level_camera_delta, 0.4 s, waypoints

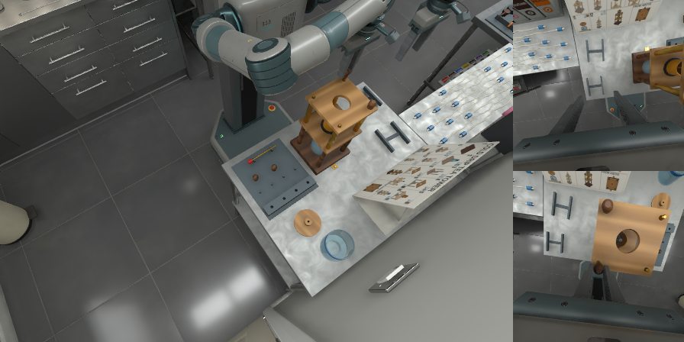R 309 734 671, 0 100 0, -83 0 -56, 23. L 542 736 765, 0 100 0, -83 0 -56, 73. Base. Camera 1901, 2 92 39, 100 -2 0

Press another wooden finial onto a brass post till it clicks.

R501508499501501500491 L499500500500500499500 B501501500
